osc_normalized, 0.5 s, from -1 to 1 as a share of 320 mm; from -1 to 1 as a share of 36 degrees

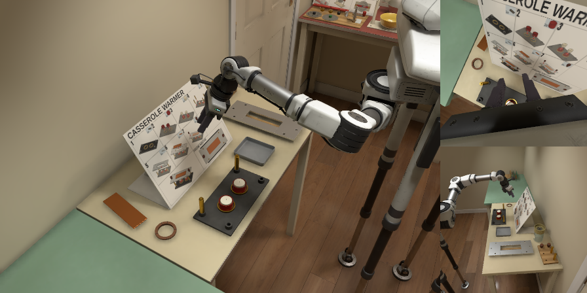R 788 216 257, 44 15 -88, 33 -94 0, 36. Base. Camera 479 1130 1011, 20 -72 -66, -97 -25 -1

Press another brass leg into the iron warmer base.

[0.097, -0.418, 0.107, 0.005, -0.027, -0.241, 0.34, 0.000, 0.000, 0.000]
